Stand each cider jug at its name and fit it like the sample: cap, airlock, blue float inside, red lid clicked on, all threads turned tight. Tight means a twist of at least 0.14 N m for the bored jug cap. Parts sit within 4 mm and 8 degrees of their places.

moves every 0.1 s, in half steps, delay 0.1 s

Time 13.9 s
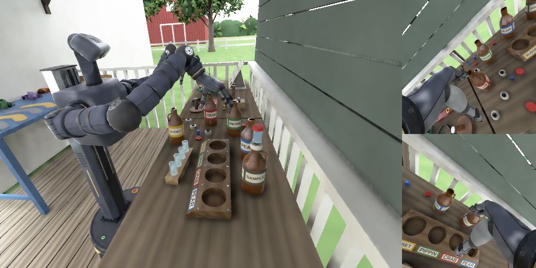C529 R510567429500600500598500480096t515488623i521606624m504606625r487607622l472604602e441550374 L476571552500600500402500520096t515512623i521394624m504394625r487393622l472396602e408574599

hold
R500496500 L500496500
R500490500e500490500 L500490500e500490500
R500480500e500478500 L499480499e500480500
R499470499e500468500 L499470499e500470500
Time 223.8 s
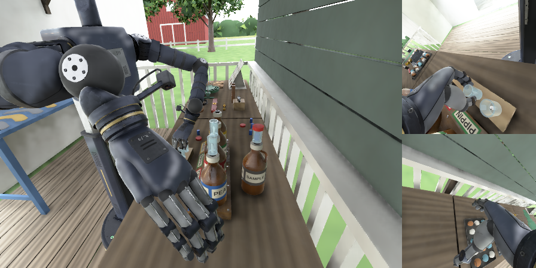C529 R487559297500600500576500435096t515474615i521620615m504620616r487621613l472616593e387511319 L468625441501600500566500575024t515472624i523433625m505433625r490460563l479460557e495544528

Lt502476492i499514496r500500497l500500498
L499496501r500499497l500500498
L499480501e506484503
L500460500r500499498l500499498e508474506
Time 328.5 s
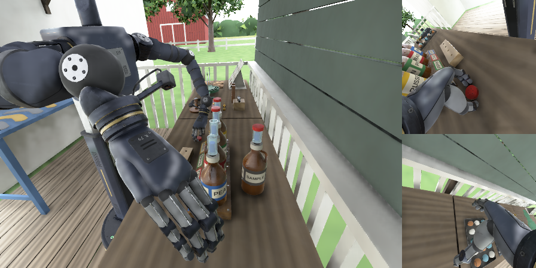C529 R487559297500600500576500435096t515474615i521620615m504620616r487621613l472616593e387511319 L487642499500600500544500590048t515485624i524422625m507421625r490460566l479461560e475534564

hold
Lt500496500i500504500m499504500
Lt500488500i500512500m499512500
Lt500488500i500512500m500512500
Lt500498500i500501500m500501500
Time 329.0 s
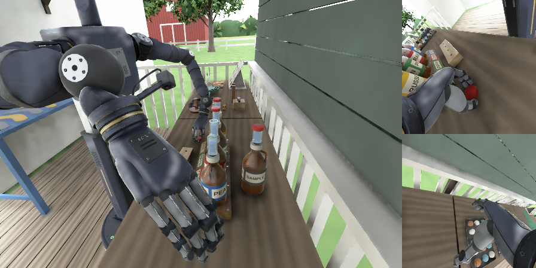C529 R487559297500600500576500435096t515474615i521620615m504620616r487621613l472616593e387511319 L487642499500600500544500590034t515478625i524429626m506429626r490460566l479461560e475535564

Lt501490497i499503498m500503498r500500498l500499499
Lt502480494i499508497m500507496r500500497l501500497
Lt502475493i499512497m500512496r500500497l501500497
Lt502477493r500500497l501499497
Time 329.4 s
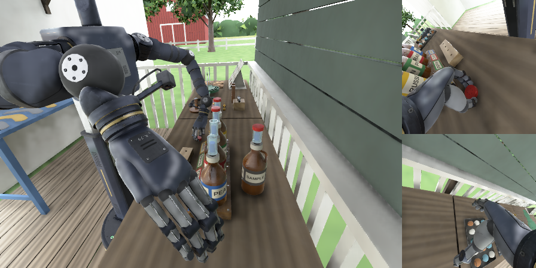C529 R487559297500600500576500435096t515474615i521620615m504620616r487621613l472616593e387511319 L487642499500600500544500590030t516475624i524430625m506429625r490460564l479461558e475535564

Li498513497m499513496r500500497l501499497
Lr500500497
Lt501477493r500500497l500500498
L500496500
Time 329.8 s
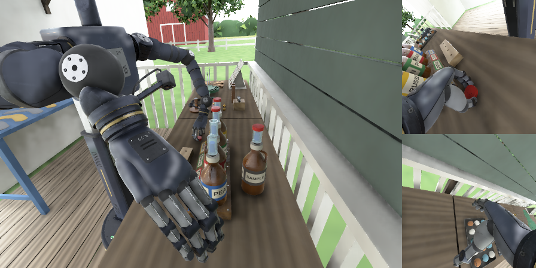C529 R487559297500600500576500435096t515474615i521620615m504620616r487621613l472616593e387511319 L487642499500600500544500590030t516475624i524431625m506430625r490460560l479460555e475535564

L501474499r500499497l500500498e501478507
L500446497
L502416493499500499500
L501396486499498499500r499499499l500499499
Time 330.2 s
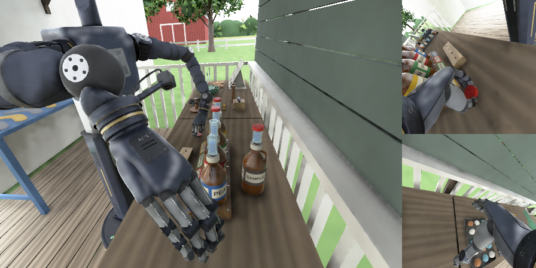C529 R487559297500600500576500435096t515474615i521620615m504620616r487621613l472616593e387512319 L487633498500600500544500590030t515475624i524431625m505430625r490459557l479460552e475531566

L504388475497496497500
L507388466497494497500
L509390456499494496500r500499499l500499499
L509396445497492494500
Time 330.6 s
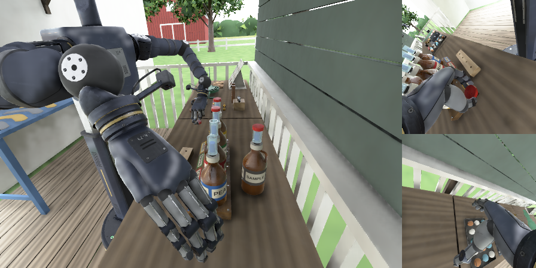C529 R487559297500600500576500435096t515474615i521620615m504620616r487621613l472616593e387512319 L488609492503600499541500591030t515475624i524431625m505430625r490459557l478459552e469521573

L511402435496490493500
L513408428496488490500
L513414420496486490500e536488475
L515420413496486490500e550484465
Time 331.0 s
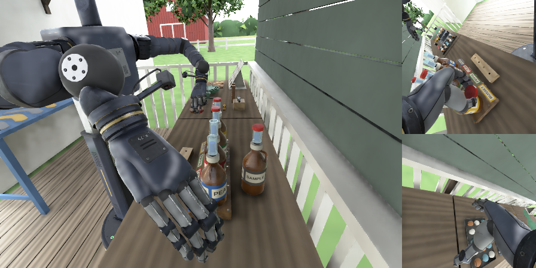C529 R487559297500600500576500435096t515474615i521620615m504620616r487621613l472616593e387512319 L491587477511599497534499594030t515475624i524431625m505430625r490458556l478458551e470518572

L515428407495486488500
L517436403496484487500
L518442399495484486500
L517448395495484486500
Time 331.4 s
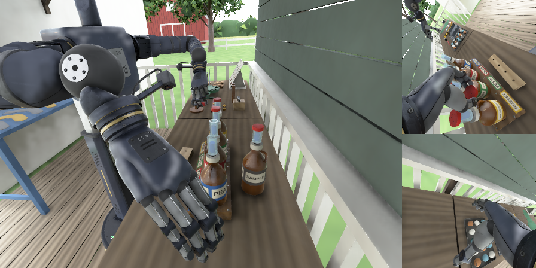C529 R487559297500600500576500435096t515474615i521620615m504620616r487621613l472616593e387512319 L495571456521598496523499597030t515475624i524431625m505430625r490458556l478458551e482515561

L517454392496482484500
L519460390496480484500
L519468388496482484500
L519478385498482483500e544486370
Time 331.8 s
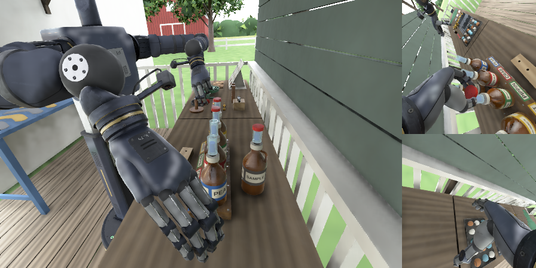C529 R487559297500600500576500435096t515474615i521620615m504620616r487621613l472616593e387512319 L500562432532595497510500600030t515475624i524431625m505430625r490458556l478458551e497513539

L520488386499482484500
L519500393499482484500
L513514420499486487500
L508524452499492493500
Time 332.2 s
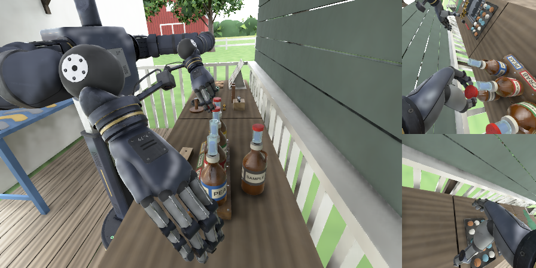C529 R487559297500600500576500435096t515474615i521620615m504620616r487621613l472616593e387512319 L504559407543590501497500600030t515475624i524431625m505430625r490458556l478458551e504511511

L505520482500496497500
L503510497
hold
hold
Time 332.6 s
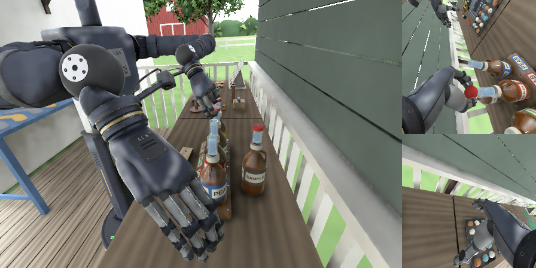C529 R487559297500600500576500435096t515474615i521620615m504620616r487621613l472616593e387512319 L505563403545589503494500600030t515475624i524431625m505430625r490458556l478458551e505514503

hold
L499502501
L496506501
L494510503
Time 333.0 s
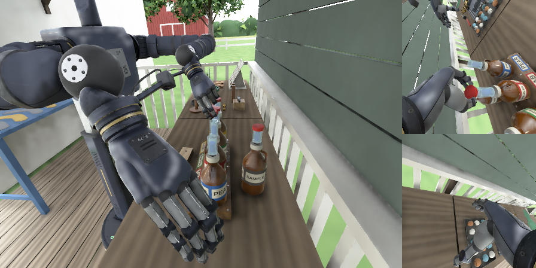C529 R487559297500600500576500435096t515474615i521620615m504620616r487621613l472616593e387512319 L505563403545589503494500600030t515475624i524431625m505430625r490458556l478458551e505514503

L493510501t500476493r500499500
L494510500
L494510500
L494510500
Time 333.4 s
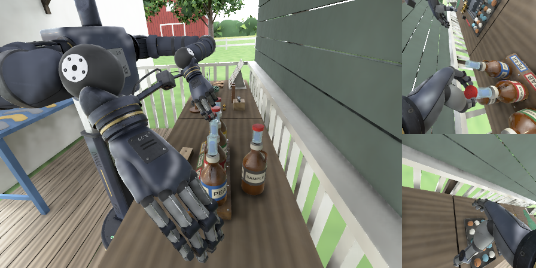C529 R487559297500600500576500435096t515474615i521620615m504620616r487621613l472616593e387512319 L503565403545589503494500600030t514475624i524431625m505430625r490457556l478458551e505515503

L497510500
L500508500
L504506502
L510502502
